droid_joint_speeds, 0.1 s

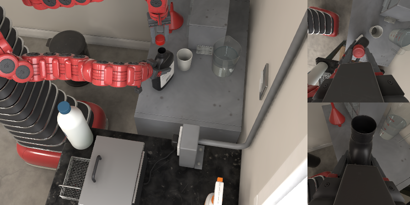R joints 35 10 -30 18 -5 -32 -70, 683 19 120, 33 67 -67, 89 -45 -1, 56. L joints -51 34 26 4 -10 -37 107, 674 49 259, 0 0 -100, 94 33 0, 39. Torso joints 815. Camera 855 -813 1351, -13 47 -88, 98 18 -5

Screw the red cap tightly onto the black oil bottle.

[0.00, 0.00, 0.00, 0.00, 0.00, 0.00, 0.00, 0.37, 0.00, 0.00, 0.00, 0.00, 0.00, 0.00, 0.00, 0.59, 0.000]
